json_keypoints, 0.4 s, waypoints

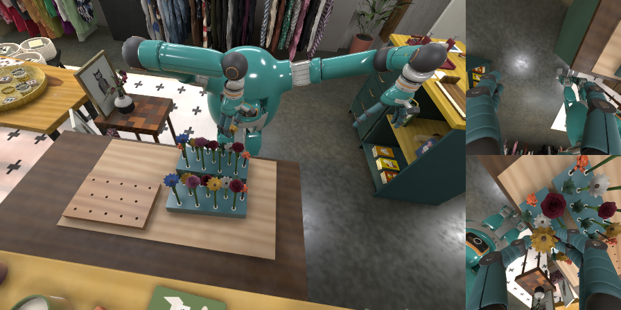R 388 -109 280, 0 1 -100, 76 -65 0, 32, tips 0 -25 145, 12 25 146, -12 24 146. L 426 395 324, 0 0 -100, 0 -100 0, 126, tips 0 75 145, 12 -74 147, -12 -74 147. Base. Camera 924 -177 823, -61 9 -79, 9 100 5
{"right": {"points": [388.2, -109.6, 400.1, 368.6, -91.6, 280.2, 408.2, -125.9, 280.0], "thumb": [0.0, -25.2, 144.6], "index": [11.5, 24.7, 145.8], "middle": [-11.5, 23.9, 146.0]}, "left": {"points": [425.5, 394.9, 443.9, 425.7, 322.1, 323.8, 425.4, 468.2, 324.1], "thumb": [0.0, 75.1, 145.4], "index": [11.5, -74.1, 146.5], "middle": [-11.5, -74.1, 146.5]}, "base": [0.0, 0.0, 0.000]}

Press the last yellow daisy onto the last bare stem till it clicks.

{"right": {"points": [410.8, -160.2, 389.2, 396.2, -147.4, 269.3, 424.7, -172.0, 269.1], "thumb": [0.0, -13.9, 140.9], "index": [11.5, 15.6, 143.3], "middle": [-11.5, 13.8, 143.3]}, "left": {"points": [425.8, 394.5, 443.8, 425.9, 321.8, 323.6, 425.6, 467.9, 324.0]}, "base": [0.0, -0.1, 0.000]}
